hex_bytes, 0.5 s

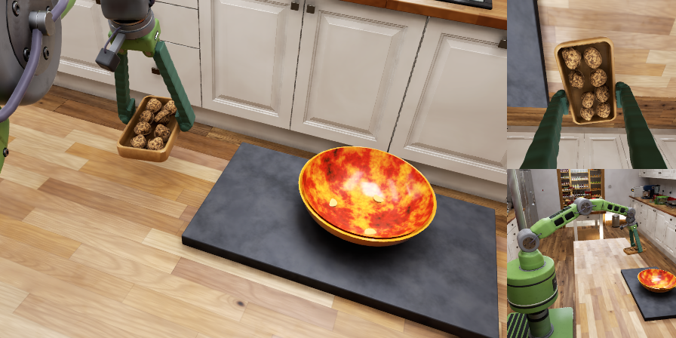R -166 525 746, 4 96 26, -99 0 15, 95. Camera 670, 3 66 75, 100 -4 0

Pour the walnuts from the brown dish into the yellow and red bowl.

8E22E56FB6D88123A164A
